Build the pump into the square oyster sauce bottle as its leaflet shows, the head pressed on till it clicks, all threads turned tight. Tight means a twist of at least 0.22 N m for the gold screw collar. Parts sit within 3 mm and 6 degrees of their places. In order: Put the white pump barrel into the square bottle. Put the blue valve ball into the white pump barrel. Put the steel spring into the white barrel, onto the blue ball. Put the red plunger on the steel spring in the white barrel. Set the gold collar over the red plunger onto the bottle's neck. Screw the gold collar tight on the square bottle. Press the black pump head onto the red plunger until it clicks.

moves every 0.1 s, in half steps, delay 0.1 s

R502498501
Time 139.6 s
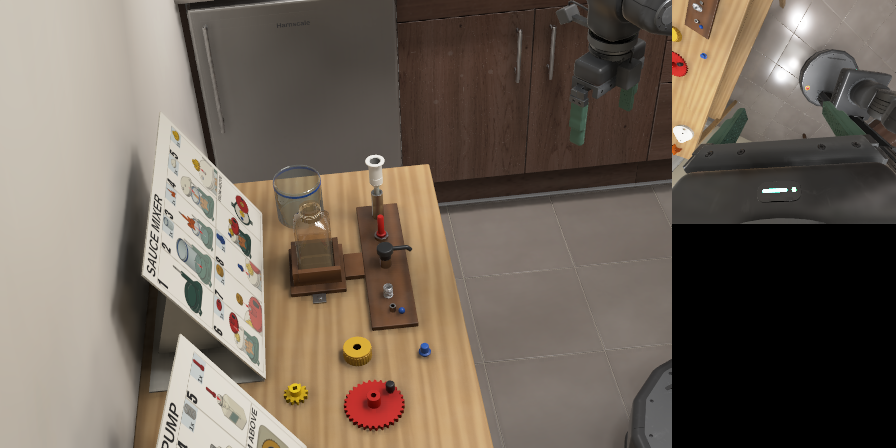C541 R583733564500600500574500567110e667702591

B501503500
B504509500
B509519500
R498502503 B513529500
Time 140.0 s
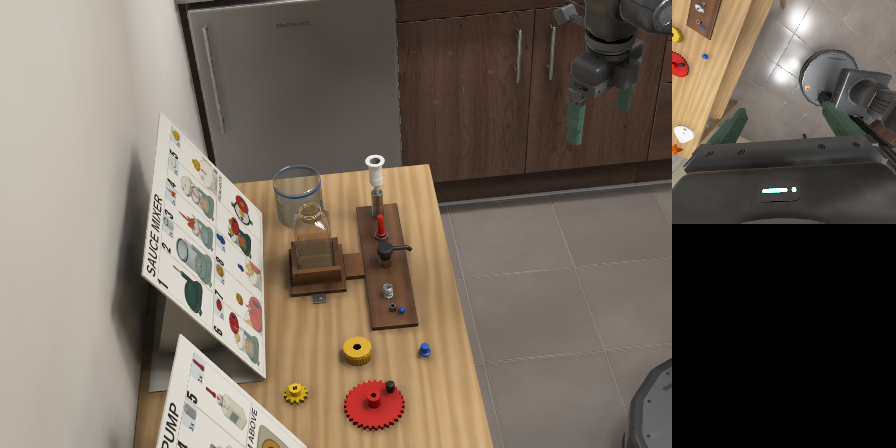C541 R580733563499600500574500567110e663702591

B517538500
B521545500
B524552500
B526557500
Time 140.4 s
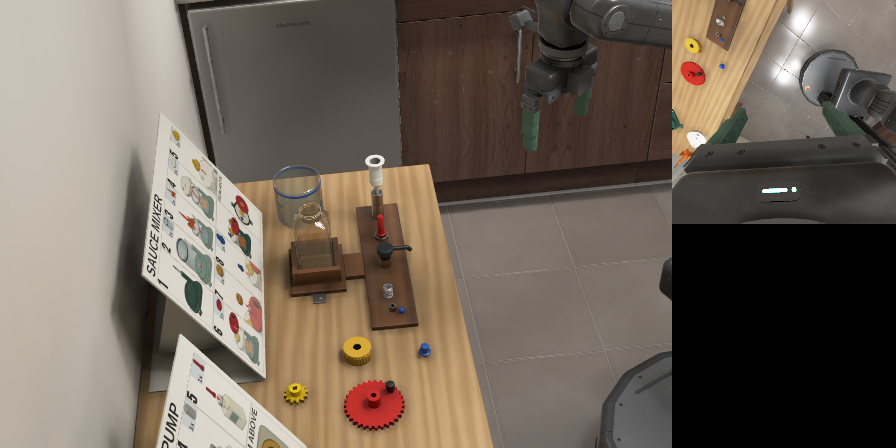C541 R562733562499600500574500567110e649702589

B527560500
B528562501
B528562501
B528562500
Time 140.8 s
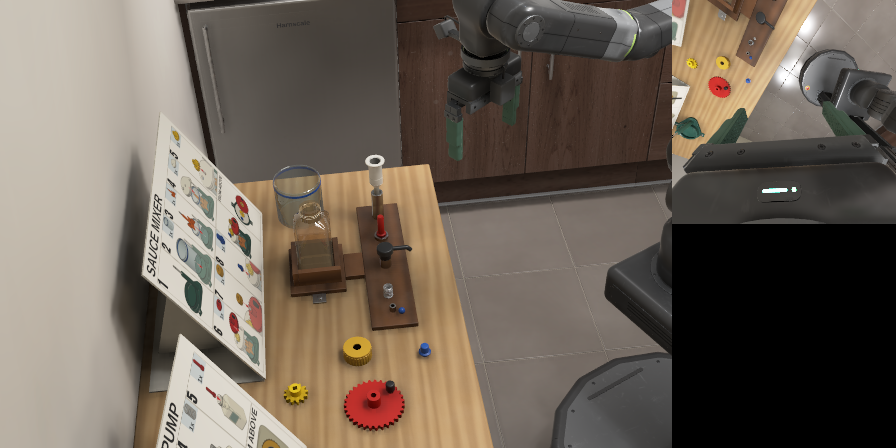C541 R534733559500600500574500567110e622702587

B527559500
B525555500
B522549500
B519543500
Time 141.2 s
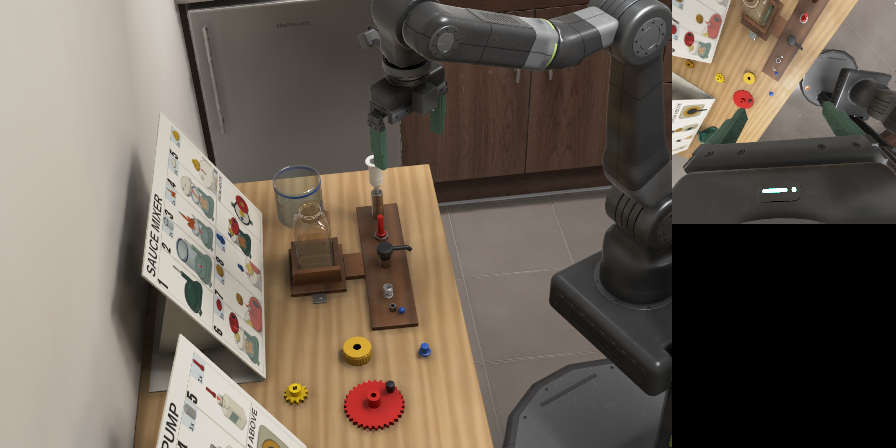C541 R507733556500600500574500567110e594702584

B516535500
B512526500
B508517500
hold
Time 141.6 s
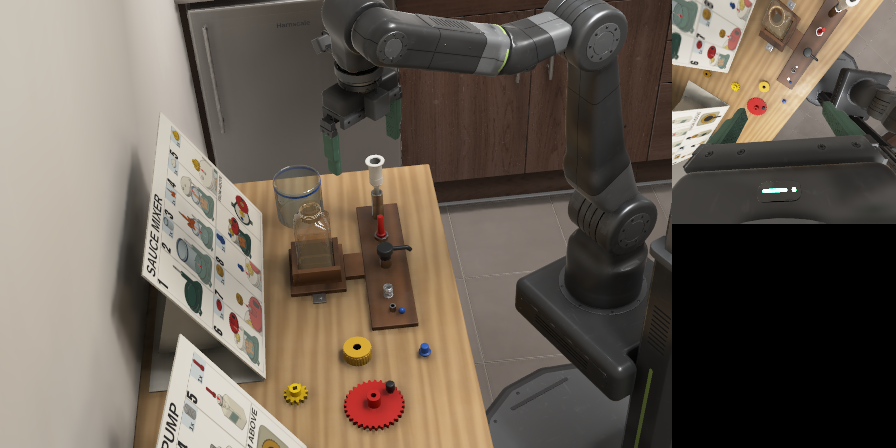C541 R491733555500600500574500567110e576702582

hold
hold
hold
hold
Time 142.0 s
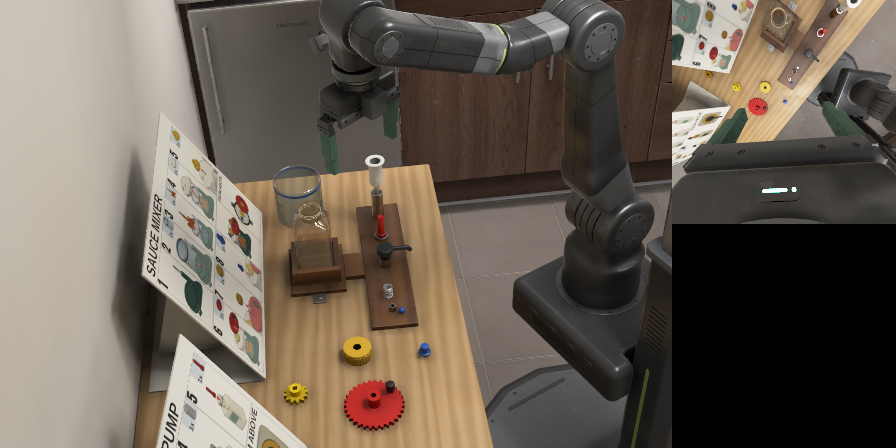C541 R491733555500600500574500567110e575702582

hold
hold
R504510525500490500460
R504522550500478500460
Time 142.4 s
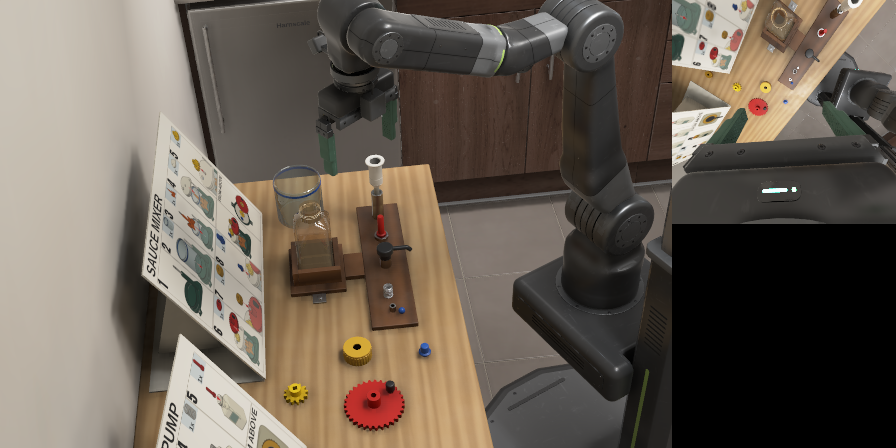C541 R491733555500600500574500567110e575702582

R506532573500468500460
R506538583500464500460
R506540588500462500473
R506542588500460500500
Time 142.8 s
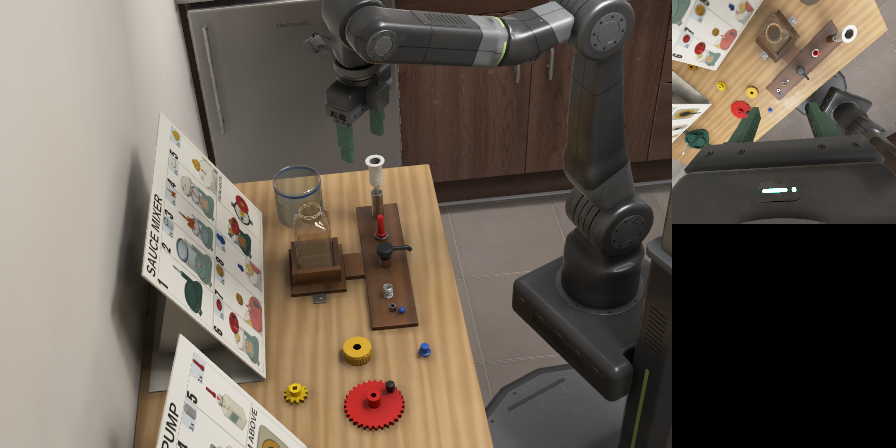C541 R492741570500600500556500583070e580700587

R506544588500460500500
R506544588502460501500
R507544586502460501500
R508546585500460500500
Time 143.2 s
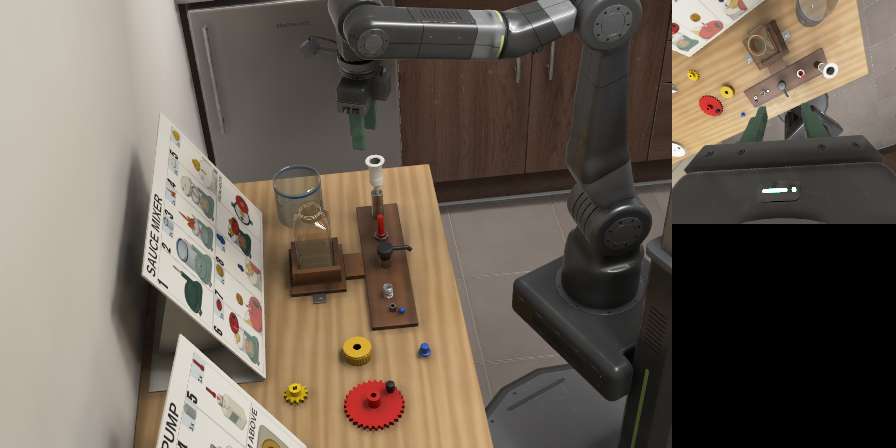C541 R493752591500600500526500597049e585699593

R506550583500460500500
R505552578502462501500
R504548562502468501500
R506540544502476501500
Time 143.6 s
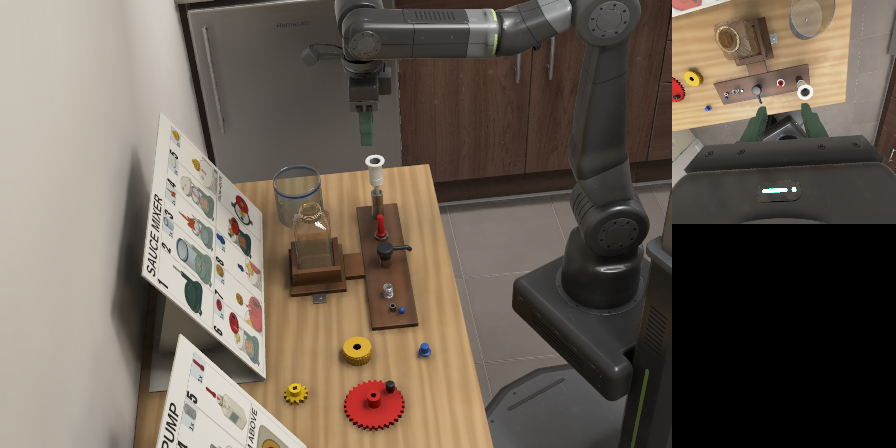C541 R494761605500600499501501600049e586699595

R504528522
R503514510500496500500
hold
R502502501
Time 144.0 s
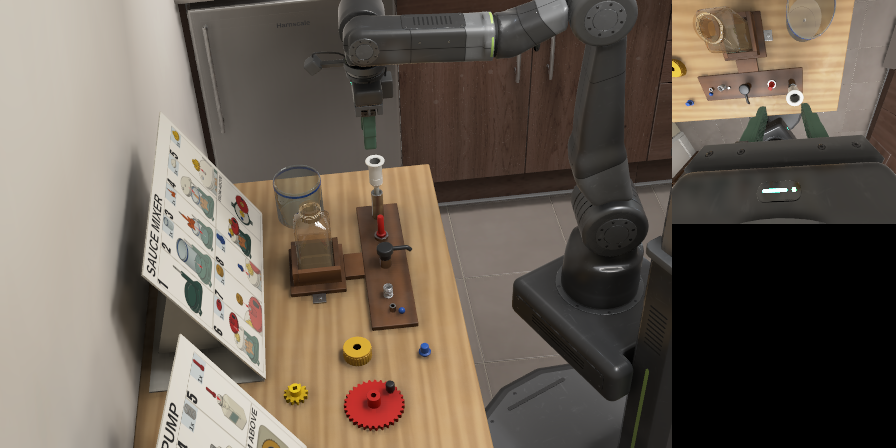C541 R494767610500600499493501600049e585699595

hold
hold
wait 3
R504496501
hold
